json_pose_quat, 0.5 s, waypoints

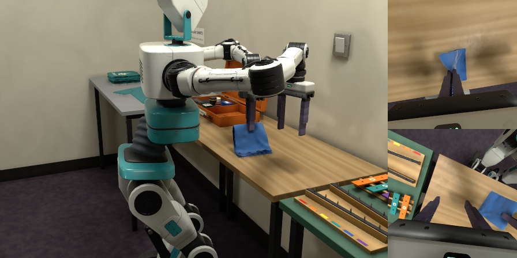R 416 -257 163, 0 0 -100, -45 89 0, 80. L 355 -13 99, 1 -3 -100, 19 -98 3, 4. Base. Camera -155 -1478 576, 18 94 -30, 98 -19 -1
{"right": {"position": [0.416, -0.257, 0.163], "rotation": [0.000, 0.231, -0.973, -0.001], "gripper": 0.080}, "left": {"position": [0.355, -0.013, 0.099], "rotation": [0.015, 0.995, 0.095, 0.002], "gripper": 0.004}, "base": [0.000, 0.000, 0.000]}

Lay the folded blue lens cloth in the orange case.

{"left": {"position": [0.375, 0.063, 0.150], "rotation": [0.001, 0.995, 0.095, 0.000], "gripper": 0.001}}
